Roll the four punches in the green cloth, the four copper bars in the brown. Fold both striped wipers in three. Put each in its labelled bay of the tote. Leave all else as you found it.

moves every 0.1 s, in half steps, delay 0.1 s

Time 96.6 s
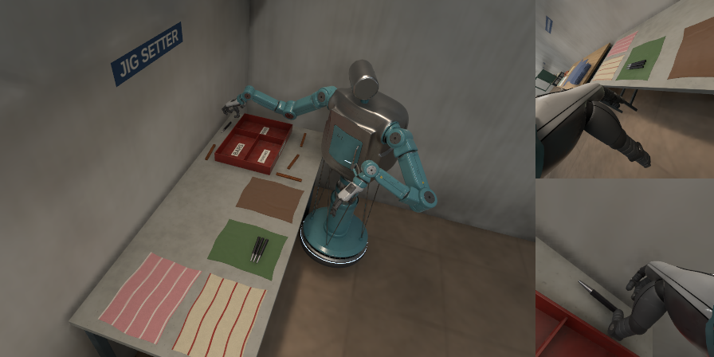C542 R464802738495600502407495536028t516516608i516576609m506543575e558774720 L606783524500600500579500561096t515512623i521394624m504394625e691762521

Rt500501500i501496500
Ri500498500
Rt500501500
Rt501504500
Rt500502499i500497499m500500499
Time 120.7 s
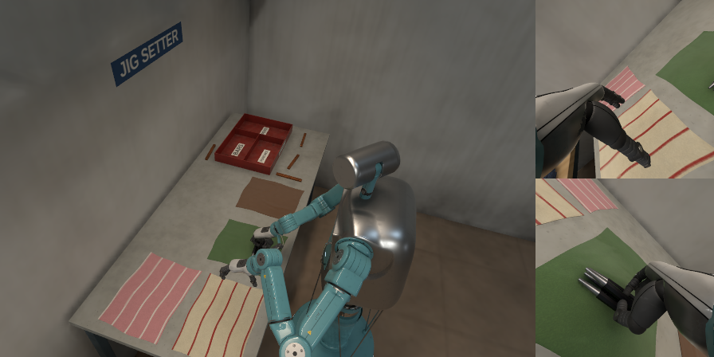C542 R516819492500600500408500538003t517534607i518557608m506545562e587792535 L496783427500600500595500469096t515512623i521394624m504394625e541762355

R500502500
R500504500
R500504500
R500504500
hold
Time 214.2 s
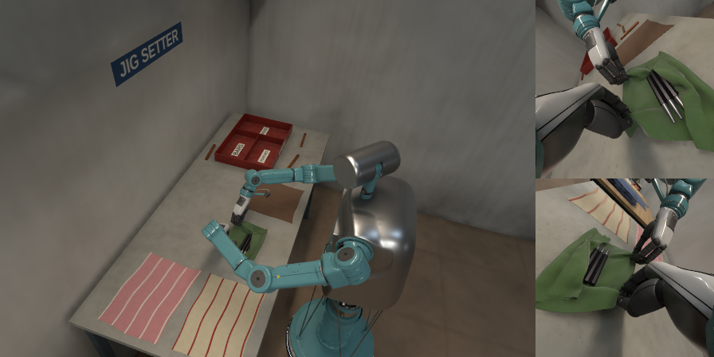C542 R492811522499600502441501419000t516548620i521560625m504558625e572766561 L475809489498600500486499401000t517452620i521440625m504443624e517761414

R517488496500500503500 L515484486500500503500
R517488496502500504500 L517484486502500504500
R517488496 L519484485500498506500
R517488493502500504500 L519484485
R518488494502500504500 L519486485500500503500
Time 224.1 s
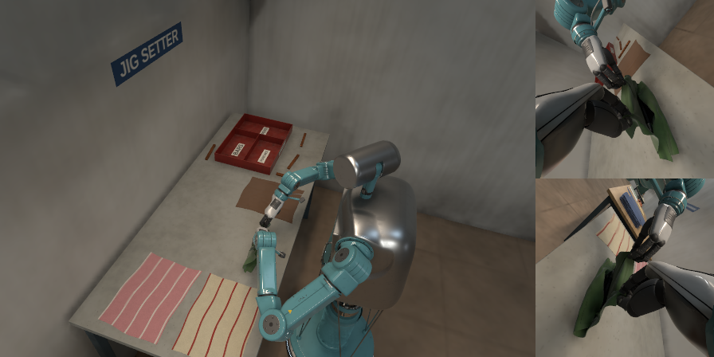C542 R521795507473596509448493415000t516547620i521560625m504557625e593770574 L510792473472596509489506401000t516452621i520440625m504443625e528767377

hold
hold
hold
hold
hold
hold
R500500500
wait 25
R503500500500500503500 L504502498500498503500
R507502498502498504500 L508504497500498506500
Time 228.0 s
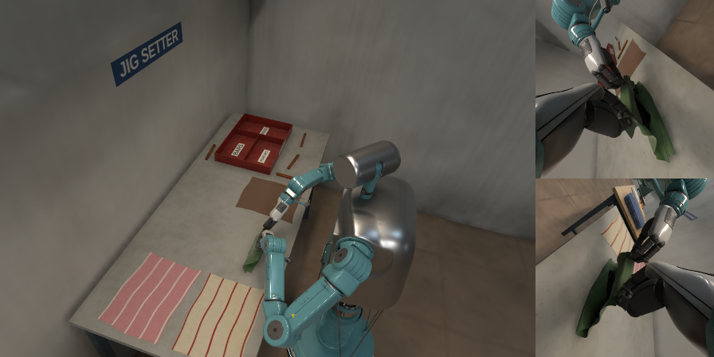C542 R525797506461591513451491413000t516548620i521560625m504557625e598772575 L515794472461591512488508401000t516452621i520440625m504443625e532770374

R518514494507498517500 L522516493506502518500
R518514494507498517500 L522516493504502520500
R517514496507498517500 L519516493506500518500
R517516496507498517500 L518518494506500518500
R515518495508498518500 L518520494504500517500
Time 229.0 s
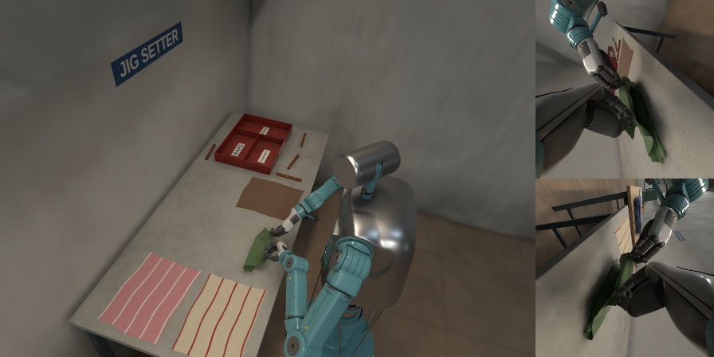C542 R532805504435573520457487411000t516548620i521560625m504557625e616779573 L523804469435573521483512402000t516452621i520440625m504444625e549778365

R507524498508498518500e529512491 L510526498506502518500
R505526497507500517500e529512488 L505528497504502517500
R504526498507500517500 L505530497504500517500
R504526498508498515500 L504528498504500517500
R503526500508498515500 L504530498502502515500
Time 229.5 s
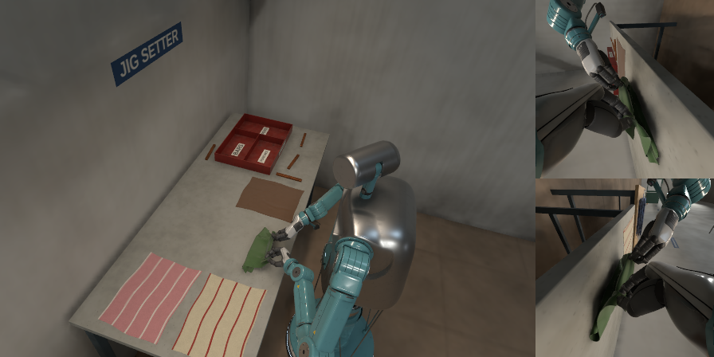C542 R533810504425562524460487409000t516548620i521560625m504557625e624782570 L525810469425562523481513403000t516452621i520440625m504444625e559782362

R502526501507498514500 L503530500501502517500
R503526500507498514500 L504528498501502514500
R503520500505498510500 L504522498501502511500
R501514498503500505500 L501514498
L500506500500500503500
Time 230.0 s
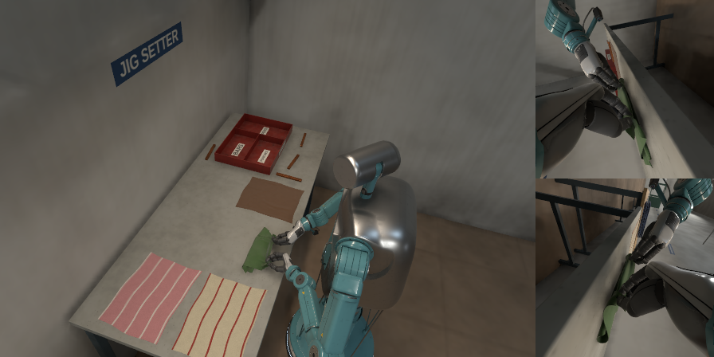C542 R534817504418551526463488408000t516548620i521560625m504557625e631785565 L525817468418551526477512403000t516452621i520440625m504444625e568784362

L500502500
hold
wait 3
L501498498
hold
hold
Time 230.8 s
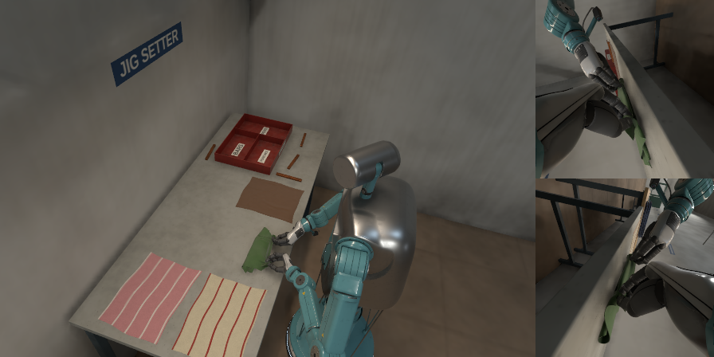C542 R534817504418550526463488408000t516548620i521560625m504557625e632786564 L525817468417550526477512403000t516452621i520440625m504444625e569785362

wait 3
R502500501t501512495i499485494 L500500497t502487494i500517494
Rt501509496i499487495m500495497 Lt501496498i500511496m500503498
R502500504t500504499i499490497m500497499 L500502497t499509502i500504499m500498500
R502502504t499494502i500496499m500501500 L500502497t498514504i499500500m500496501
R503502503t499484504i500502500m500506501 L501502496t499518503i500496500m500493501
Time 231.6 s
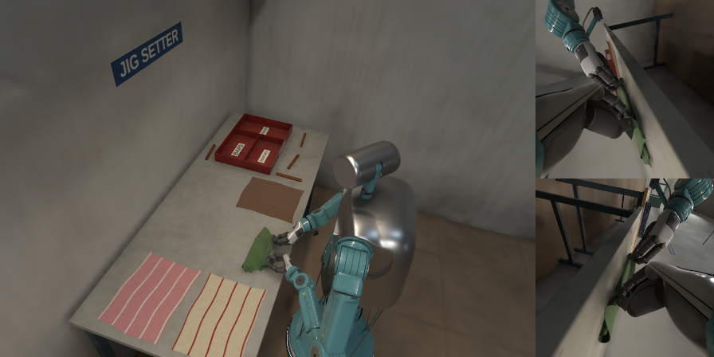C542 R534817504418550526463488408000t516547621i521560625m504557625e632785564 L525817468417550526477512403000t516456622i521441625m504442625e569785362

R506502502t499486503i500501500m500504500 L501500496t499511502i500497501m500496501
R509500502t500485502i500508501m500508501 L502500494t500508500i500494500m500494500
R510500504t500496500i500502500m500502500 L505500494t500502500i500498500m500498500
R511500502t500494500i500506500m500506500 L507500492t500505500i500494500m500495500e499494492
R514500499t500499500i500501500m500501500 L509500492t500502500i500498500m500498500
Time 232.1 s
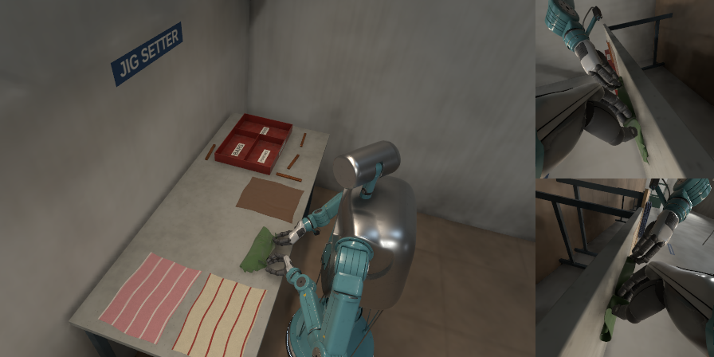C542 R536817505418550526463488408019t515530624i521564625m504564625e634785565 L526817466417550526477512403021t515471624i521436625m504435625e570784360

R517500499t500494500i500506500m500506500 L511500491t500505500i500495500m500495500
R518498500t500498500i500502500m500502500 L514500491t500502500i500498500m500498500
R521498497t500494500i500506500m500506500 L514496491t500505500i500495500m500495500
R521496497t500498500i500502500m500502500 L514494491t500502500i500498500m500498500
R523492498t500495500i500505500m500505500 L514492491t500505500i500496500m500496500
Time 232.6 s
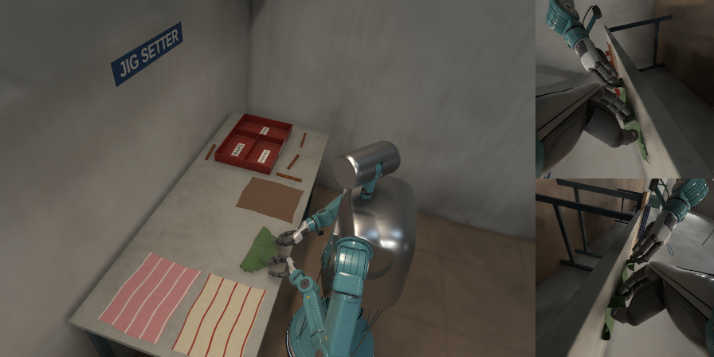C542 R540817504418550526463488408032t515524624i521570625m504571625e638784565 L529817464417550526477512403033t515476624i521429626m504429625e571782358

R521488500t500498500i500502500m500502500 L514490491t500502500i500498500m500498500
R520484499t500495500i500504500m501504500 L514484491t500504500i500496500m500496500
R517480499t500498500i500502500m501501500 L511482491i500498500m500498500
R514480499t500496500i500503500m500503500 L508480494t501504500i500497500m500497500
R510482501 L507482495
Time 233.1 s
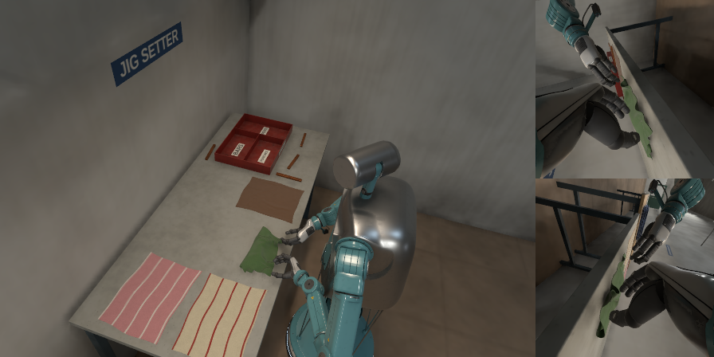C542 R546813504418550526463488408040t515519624i521575625m504575625e642782566 L532813462417550526477512403041t515481624i521425626m504425626e573780355

R504488501 L503488497
Ri500501500
hold
hold
R493498502497502497500i500501500m500501500 L493498502501498496500t500501500i500499500m500499500
R485494505491504495500t500498500i500503500m500503500 L485494505505496491500t500502500i500498500m500498500
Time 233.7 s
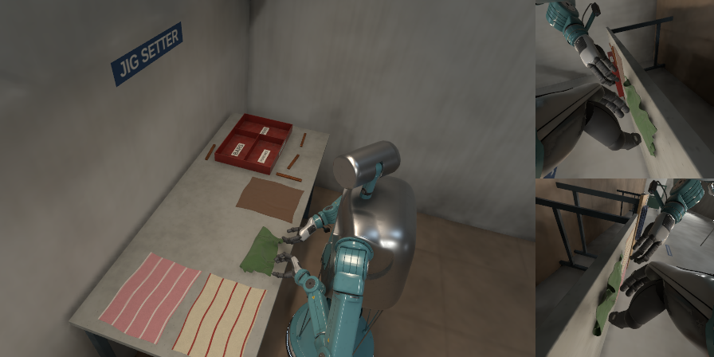C542 R546811504418550526463488408045t515517624i521577625m504577625e643780567 L533811461417550526477512403045t515483624i521424626m504423626e573779354

R468488512482508490500t500497500 L467486508509492481500t500503500i500497500m500497500
R457482519478512486500 L454482510511488475500
R453480520473514485500t500497500i500503500m500503500 L448480511512486471500t500503500i500497500m500497500
R455480519472516484500i500502500m500502500 L451482511513484469500
R459484517472518484500t500496500i500504500m500504500 L457482510512482471500t500504500i500496500m500496500
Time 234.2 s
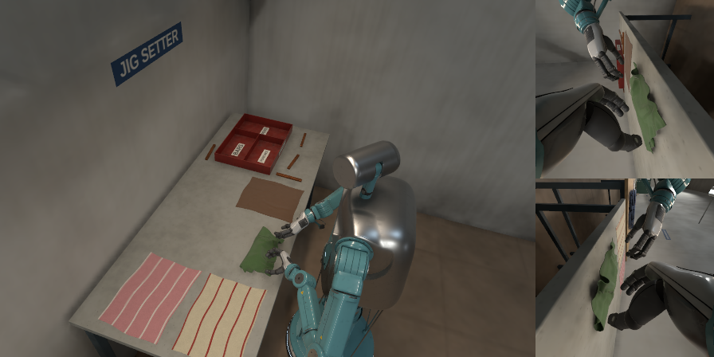C542 R537808508426563523453476415052t515514624i521581625m504581626e635781569 L523808463426564523490524403052t515487624i521420626m504419626e565780357

R464486514475518483500t500498500i500502500m500502500 L461488508511482472500t500502500i500498500m500498500
R470492513476520485500t501496500i500503500m500503500 L465492507512480474500t500504500i500496500m500497500
R475496510476522487500t501498500 L471496506512478474500t500502500i500498500
R479498509476524487500t500497500i500502500m500502500 L476496506511476475500t500503500i500497500m500497500
R481498507478524486500t500498500i500502500m500502500 L476498506510476477500
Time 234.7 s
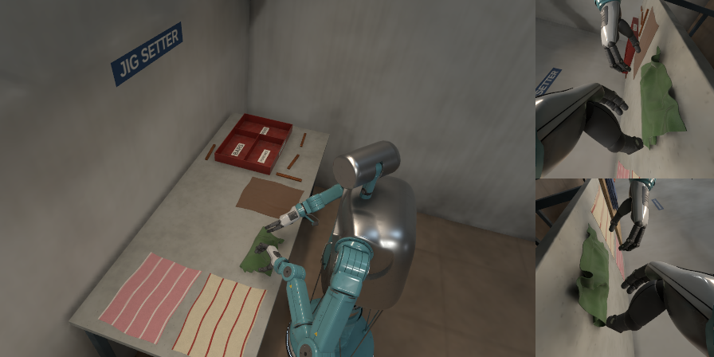C542 R530806511440578519435466432060t515509624i521584625m504584625e627783568 L515806465440578519515534407061t515491624i521415626m504416626e559782362

R479498509479526484500t500498500 L478498504510476477500t500503500i500498500m500498500
R482498508481526486500t500498500i500502500m500502500 L478498504510476477500i500498500m500498500
R483498507481526486500 L479498506507474477500t500502500
R483498507481526486500 L479498506507474477500t500502500i500498500m500498500
R483498507482526484500t500499500i500501500e474516475 L480498504505474476500
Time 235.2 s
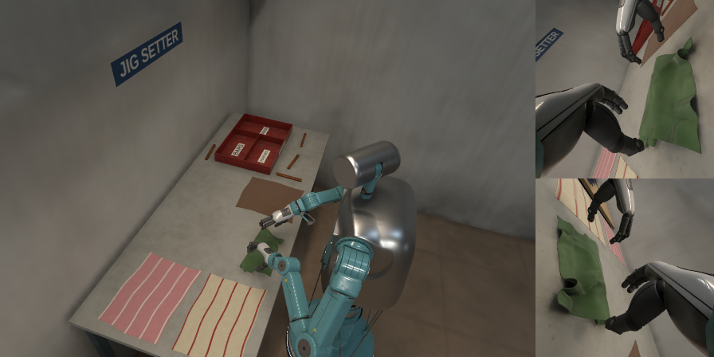C542 R525806513455588516417466456065t515507624i521587625m504587625e623789561 L509806466455588514542535416066t515494624i521413626m504413626e559787370

R486498507482526484500t500499500i500501500m500501500e473514474 L482498503504474477500t500502500i500498500m500498500
R488498505483528486500t500499500i500501500e472516468 L483498504503472479500
R488498505485528484500t500498500i500501500m500502500e471518464 L486500504503472479500t500502500i500498500m500498500e492514543
R488498505485528484500i500501500 L486498504503472479500
R489498504486528483500i500502500 L486498504503472479500t500502500i500498500m500498500
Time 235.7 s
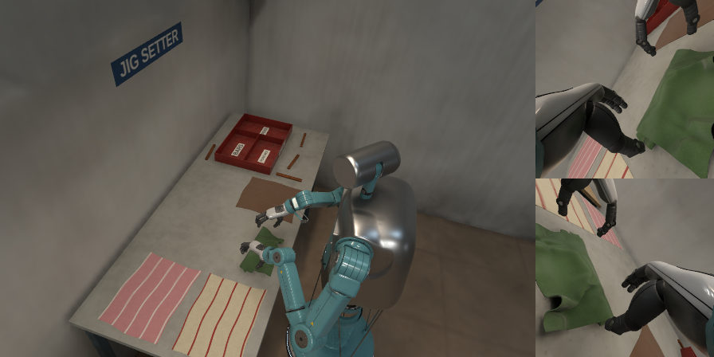C542 R523806514472595510405474483068t515505624i521588625m504588625e616793553 L506806467471595508567526431071t515496624i521410626m504410626e558792380

R490500505488528484500 L487498502501472480500
R490498505489530485500t500499500m500501500 L490500502499470480500t500502500m500498500
R492498503490530484500 L490498502499470480500i500499500
R493500502490530484500t500498500i500501500m500502500 L492498503499470480500t500502500i500498500
R494500500490530484500t500499500e459496480 L493500502497470482500m500499500
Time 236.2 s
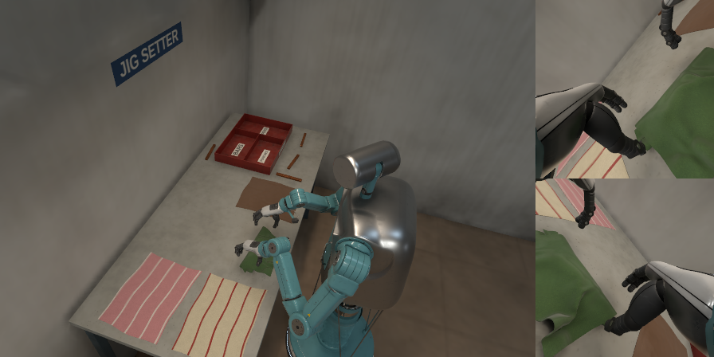C542 R521806515488599505401488511070t515504624i521590625m504590625e607796543 L503806468488599503587512451076t515498624i521408626m504408626e556794393

R496500502490528484500e457490494 L494500500497472482500
R496498502495522488500e465490504 L497500500498478487500
R497500500497514492500 L499498502498486493500
L500500500498494496500
hold
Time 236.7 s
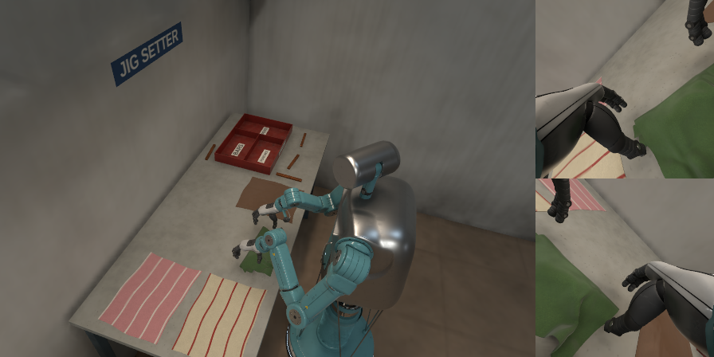C542 R520806515499600500405499530072t515503624i521590625m504591625e598795540 L503806468500600501595501469078t515499624i521407626m504407626e554795403

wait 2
R502502501 L500502500
R500504500 L500504500
R500508500 L502508501
R500510497 L502510501
R500512497 L500512503
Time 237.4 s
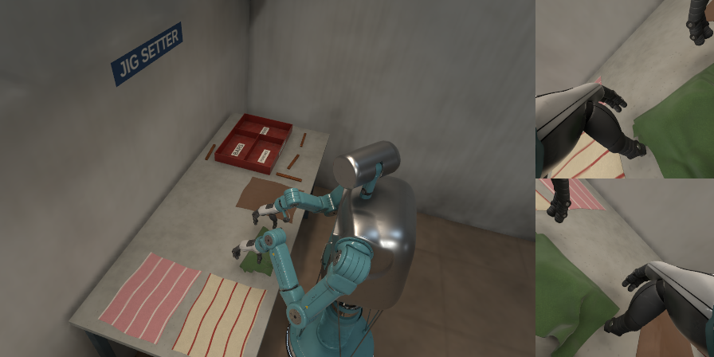C542 R520807515500600500405500530072t515503624i521590625m504591625e599795540 L503806468500600500595500469078t515499624i521407626m504407626e554795404

R500512497e503498505 L499512502
R500512500 L500512500
R500512500 L502512501
R501512498 L502512501
R500512497 L502512501
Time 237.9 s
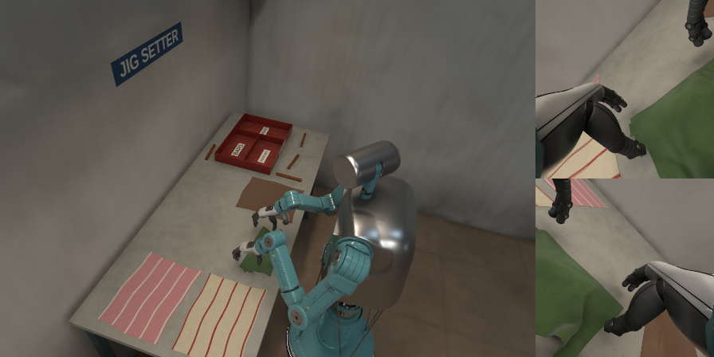C542 R520810515499600500405500530072t515503624i521590625m504591625e600795541 L503810468500600500595500469078t515499624i521407626m504407626e556795403

R498512499 L502512501
R498512499 L502512501
R501512498 L500512500
R501512498 L500512500
R501512498 L502512501
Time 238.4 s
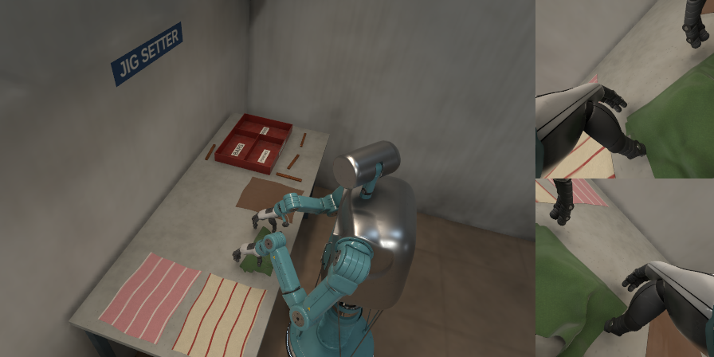C542 R520813514499600500405500530072t515503624i521590625m504591625e602795540 L503813468500600500595500469078t515499624i521407626m504407626e557796402

R498512499 L500512503
R498512499501500498500 L500512503
R498512499 L502512501
R501512498 L502512501
R501512498 L500512500
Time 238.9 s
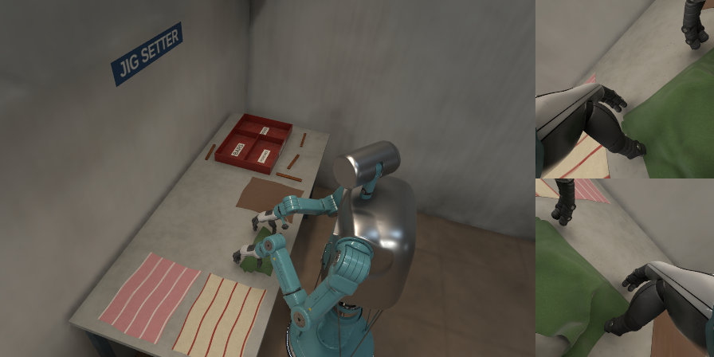C542 R520816514500600501405500530072t515503624i521590625m504591625e602796540 L504816469500600500595500469078t515499624i521407626m504407626e558796402

R501512498 L502512501
R498512499 L502512501
R498510499 L502508501
L500506500
R501502498
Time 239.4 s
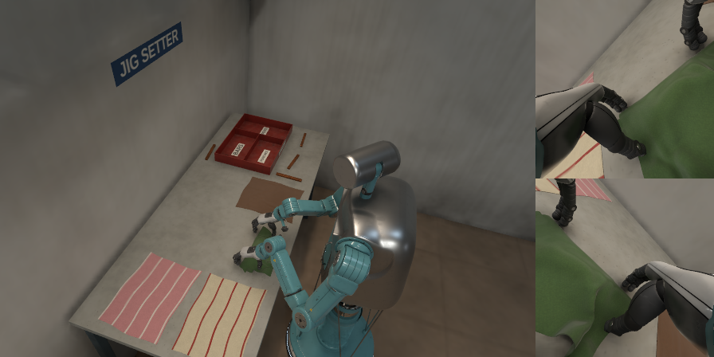C542 R520819514500600501405500530072t515503624i521590625m504591625e604796539 L504819469500600500595500469078t515499624i521407626m504407626e560797401

hold
R500500500
hold
Rt500502500i500498500m501497500 Lt500497500i500501500m500503500
Rt500504500i500497500m501498500 Lt500496501m500501500
Rt501515500i499491500m500495500 Lt501484501i499509501m500505500
Rt500504500i500498500m500498500 Lt500499500i500499500m500500499
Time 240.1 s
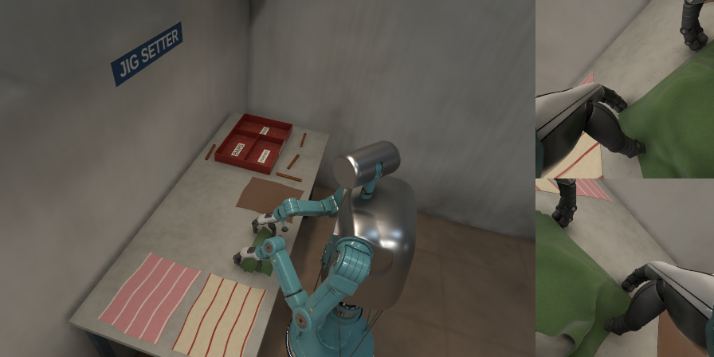C542 R520819513500600500405500530067t515506624i521588625m504589625e604796539 L504819469500600500595500469073t515496625i521408626m504409626e560797401

Rt500497500i500501500 Lt500493500i500504500m500503500
Rm500501500 Lt500487498i500509499m500506499
Ri500502500 Lt501487499i500509500m500506500
Lt500492499i500507500m500507500
Rt500502500i500498500m500497500 Lt500497499i500505499m500507500
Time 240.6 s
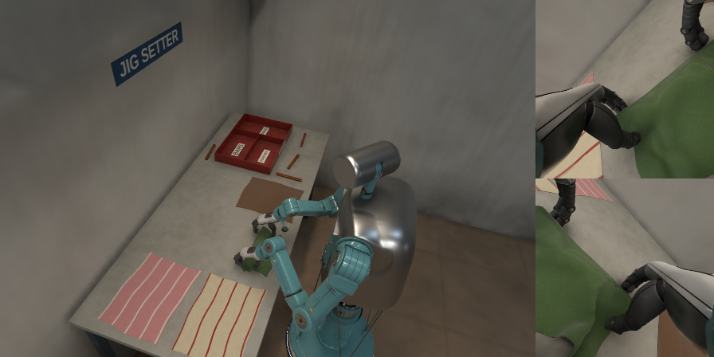C542 R520819513500600500405500530066t515506625i521587626m504587625e604796539 L504819469500600500595500469048t516480624i521419626m504416625e560797401

Rt500508500i500495500 Lt500502500i500501499m500503500
Rt500501500i500499500m500498500 L502500501t500509501i500495500m500497500
Rt500508500i500495500m500497500 Lt499514501i500491501m500493501
Rt500498500i500501500m500499500 Li500493500m500494500
Rm500501500
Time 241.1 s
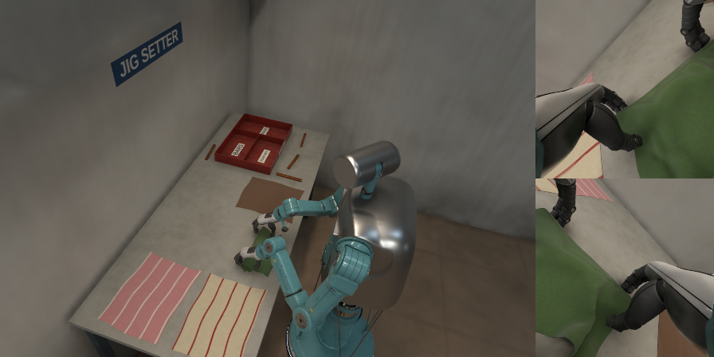C542 R520819513500600500405500530056t515512625i521583626m504584625e604796539 L504819469500600500595500469059t515489625i521415626m504415625e560797401

Ri500502500m500501500
hold
Rt500502500i500498500m500497500 Lt500498500i500503500m500503500
Rt500504500i500497500m500498500 Lt501492500i500506500
Rt501516498i500490499m500495499 Lt500499500i500502500m500502500
Rt500502500i500499500m500499500 Lt501493499i500506500m500503500
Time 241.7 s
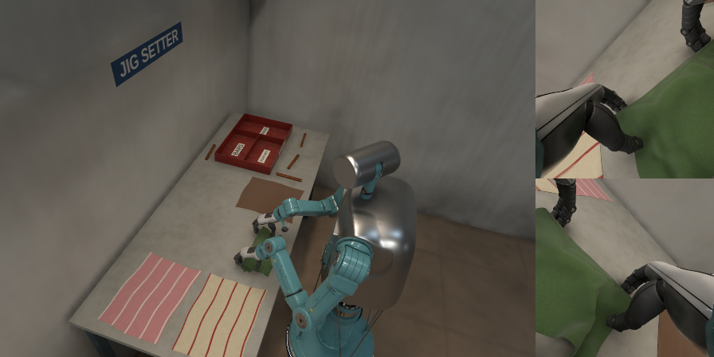C542 R520819513500600500405500530055t515512625i521582626m504583625e604796539 L504819469500600500595500469057t515488625i521417625m504416625e560797401

Rt500511498i500492499m500494499 Lt500499499i500502500
Rt500509498i500492499m500493499 L501500498t500495500i500504500
Rt501513498i500490499m500492499 Lt501482497i500513498m500507499
Rt501519496i499486498m500490499 Lt502469493i499521496m500511498
Rt501517496i499488498m500491499 Lt503466489i499523494m500514497
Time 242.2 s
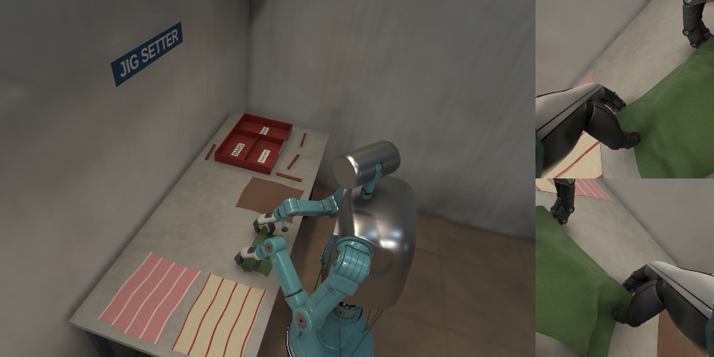C542 R520819513500600500405500530028t516529622i521569624m504573624e604796539 L504819469500600500595500469036t516476623i521428624m504422625e560797401

Rt501511497i500491498m500493499 Lt502478493i500517496m500512498
Rt500502501i500496500m500495500 Lt500494499i500508499m500508499
Rt499496503i500500501 L503500500t499501502i500504501m500504501
Rt499498502i500499501m500498501 Lt499503502i500503500
Rt500499501m500498501 Lt499504502i500502500
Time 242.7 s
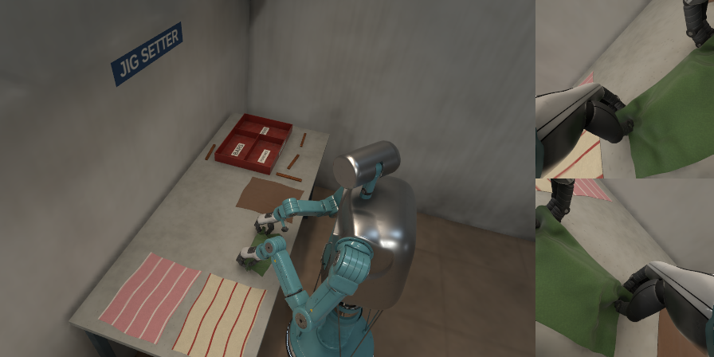C542 R520819513500600500405500530009t516538622i520561624m504563624e604796539 L504819469500600500595500469005t517458620i520441623m504436623e560797401

Rt500498501 Lt499505502i500501500m500501501
Rt500501500i500497500m500497500 Lt499503502
Rt500500501i500499500
Rt501508498i500494498m500496499 L501500498t501491497i500507498m500504499
Rt502517494i500488496m500493498 Lt502480491i500514495m500508497
